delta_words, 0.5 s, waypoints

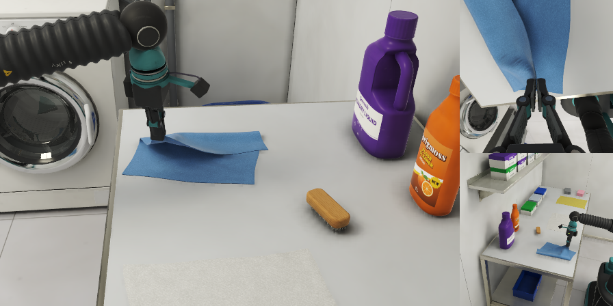R -128 516 857, 3 98 19, -15 19 -97, 2. Camera 1396, 1 55 84, 100 -2 0

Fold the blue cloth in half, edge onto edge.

R left 19 up 4 near 8 tipaway 2 cw 4 close 2
